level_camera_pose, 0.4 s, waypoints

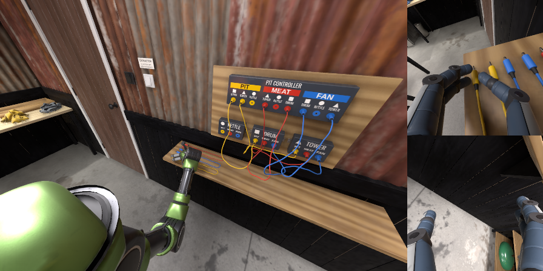R 379 777 110, 61 47 64, 67 -74 -9, 126, tips 0 -75 146, 12 74 147, -12 74 147. L -189 629 668, -78 51 37, 57 32 76, 10, tips 0 14 145, 12 -13 147, -12 -13 147. Base. Head 27 34. Camera 1515, 0 57 82, 100 0 0
R595694278561547564567426491126t500500500i500500500m500500500 L453657417422551537557532576010t500500500i500500500m500500500 B500500500 E500500

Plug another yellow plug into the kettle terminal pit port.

R595694277 L451659415424550542560531573012t500501501i500499501m500499500
